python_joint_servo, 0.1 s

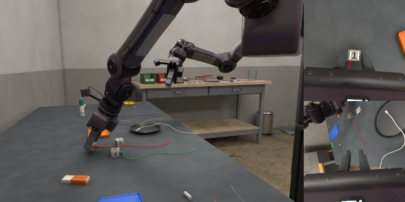R joints 47 10 -55 89 -72 -6 -65, 397 175 194, -23 77 -60, 38 -50 -78, 18. L joints 65 83 -105 94 -24 -21 -60, 471 522 30, 45 22 -86, 45 -89 0, 29. Torso joints 836. Camera -85 935 277, 59 -79 -16, -80 -60 -1
right.servo_j([0.816, 0.183, -0.957, 1.550, -1.252, -0.104, -1.130])
right.gripper.move(0.018)
left.servo_j([1.139, 1.455, -1.825, 1.636, -0.426, -0.375, -1.050])
left.gripper.move(0.029)
torso.move(0.836)

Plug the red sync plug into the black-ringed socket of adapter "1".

right.servo_j([0.815, 0.183, -0.957, 1.551, -1.252, -0.104, -1.130])
left.servo_j([1.134, 1.431, -1.852, 1.608, -0.385, -0.368, -1.049])
left.gripper.move(0.000)
